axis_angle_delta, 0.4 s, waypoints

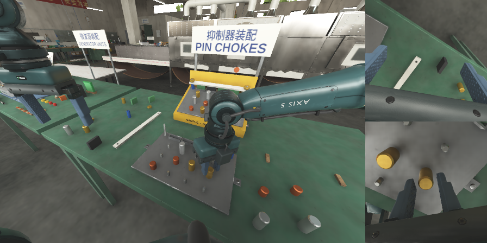R 350 -54 899, 0 1 -100, 43 -90 -1, 32. L 341 327 1060, 0 0 -100, 0 100 0, 110. Base. Head 6 34. Camera 117 9 1227, 82 8 -57, 10 -99 0

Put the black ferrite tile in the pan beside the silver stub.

right position: -0.2 -5.3 5.6; rotation: 0.00 0.03 -1.00 7.4
left position: 0.0 0.0 0.0
base: 0.0 0.0 0.0
head: 0.1 0.0
